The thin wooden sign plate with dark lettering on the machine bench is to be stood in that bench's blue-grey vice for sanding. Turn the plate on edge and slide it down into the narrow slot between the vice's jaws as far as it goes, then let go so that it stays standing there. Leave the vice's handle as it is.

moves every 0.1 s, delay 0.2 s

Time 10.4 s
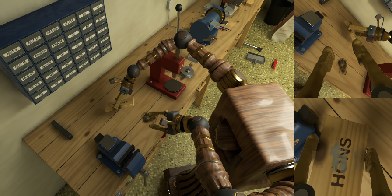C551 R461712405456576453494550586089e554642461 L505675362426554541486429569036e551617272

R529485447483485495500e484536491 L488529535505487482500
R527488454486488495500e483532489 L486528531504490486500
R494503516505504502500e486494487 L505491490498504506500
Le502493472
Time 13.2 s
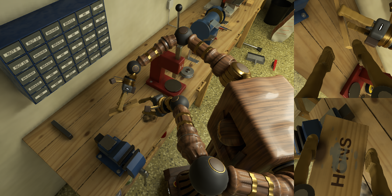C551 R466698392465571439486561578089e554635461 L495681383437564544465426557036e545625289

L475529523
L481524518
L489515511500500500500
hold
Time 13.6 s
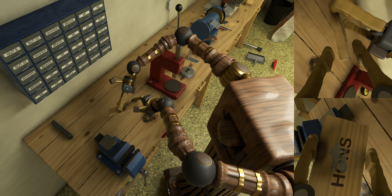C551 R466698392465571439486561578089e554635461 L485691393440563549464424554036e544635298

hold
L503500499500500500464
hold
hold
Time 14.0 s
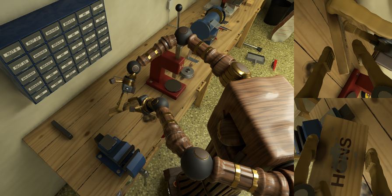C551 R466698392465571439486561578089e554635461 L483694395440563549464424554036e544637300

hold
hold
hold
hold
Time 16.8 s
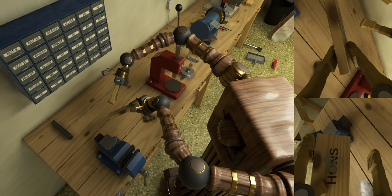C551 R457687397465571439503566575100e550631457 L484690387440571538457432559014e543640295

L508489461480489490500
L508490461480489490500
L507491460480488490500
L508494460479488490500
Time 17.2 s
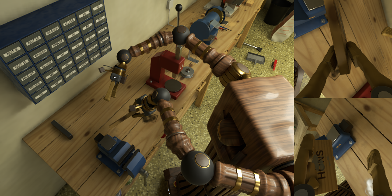C551 R455685397465571439509568573100e549631456 L485687374445582513443451566014e544633297

L508496460479488491500e503505518
L508498460479489491500
L508500459479489491500
L508505459480489491500
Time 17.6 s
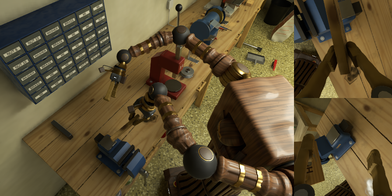C551 R455685397465571439509568573100e549631456 L486685361454588487430474567014e545631300

L509511459482490492500
L508517463486492493500e500514505
L506521472e498515500
L504519482
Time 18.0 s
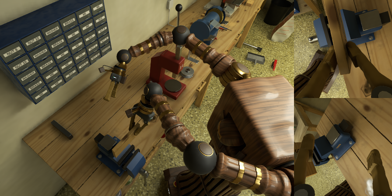C551 R455685397465571439509568573100e549631456 L488687348465586463421495561014e545632302

L504513492
hold
hold
hold
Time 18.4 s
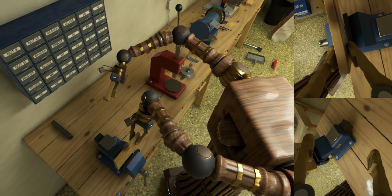C551 R455685397465571439509567573100e549631456 L488693342469585458419500559014e545634300

hold
L503501500
L503503501499500500500
L503505501
L503506500
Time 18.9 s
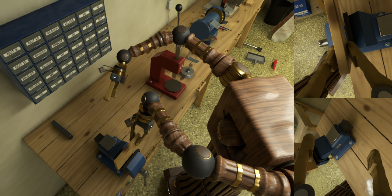C551 R455685397465571439509567573100e549631456 L488694342469585457419500559014e545634301

L503506500
L503507499
L503507500
L503507500
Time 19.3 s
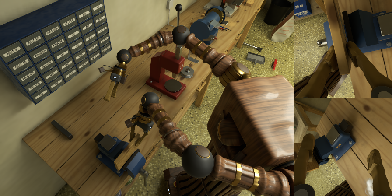C551 R455685397465571439509567573100e549631456 L488696342469585457419501559014e545635301

L503506500
L503506499
L503506499
L503507499
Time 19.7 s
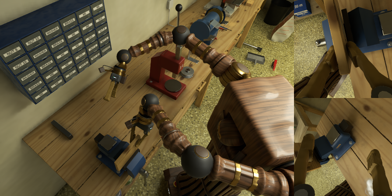C551 R455685397465571439509567573100e549631456 L488699342469585457419501559014e544637301

L503507500
L503507500
L503506500
L503506499
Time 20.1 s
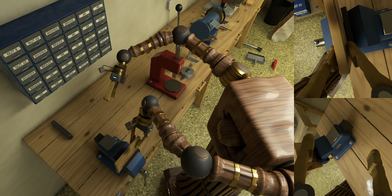C551 R455685397465571439509567573100e549631456 L488701342469585457419501559014e544638302

L503504499
R503499500 L503499499
hold
hold
hold
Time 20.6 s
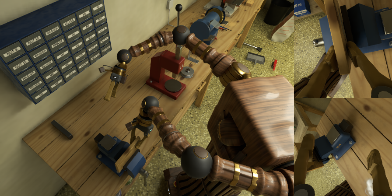C551 R455685397465571439509568573100e549631456 L488702342469585457419500559014e544639302

hold
hold
L503499499500500500531
hold
hold
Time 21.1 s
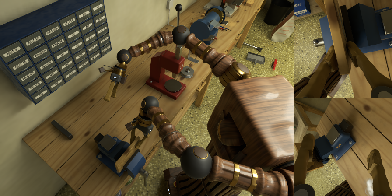C551 R455685397465571439509567573100e549631456 L488702342469585457419501559014e544639302

hold
L503499500500500499535
L503492500
L503481500
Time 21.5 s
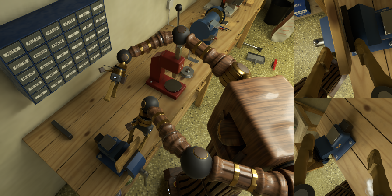C551 R455685397465571439509567573100e549631456 L488702342469585457419501559048e544639302

L503466499
L503454499
L503447499
L503446500
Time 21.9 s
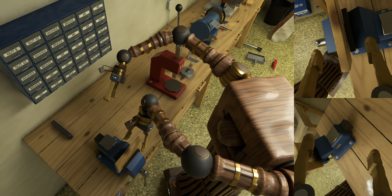C551 R455685397465571439509568573100e549631456 L488695342470585457419501559080e545634301

L503452500
L503460500
L504473499
L504485499
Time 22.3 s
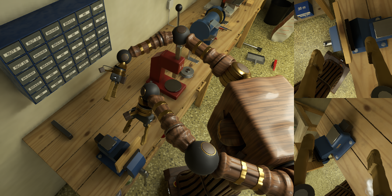C551 R455685397465571439509568573100e549631456 L488679342470585457419501559080e547625301

hold
hold
hold
hold
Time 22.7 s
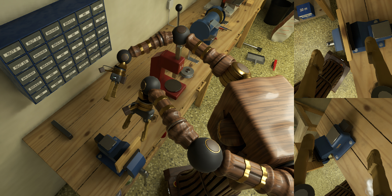C551 R455685397465571439509567573100e549631456 L488673342470585457419501559080e547623301

L503500500
hold
hold
hold
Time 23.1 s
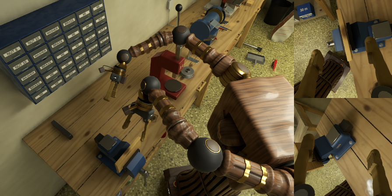C551 R455685397465571439509567573100e549631456 L488673342470585457419501559080e547623302

hold
hold
hold
hold
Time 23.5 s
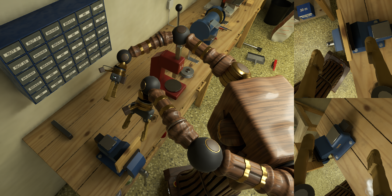C551 R455685397465571439509567573100e549631456 L488673342470585457419501559080e547624302

done
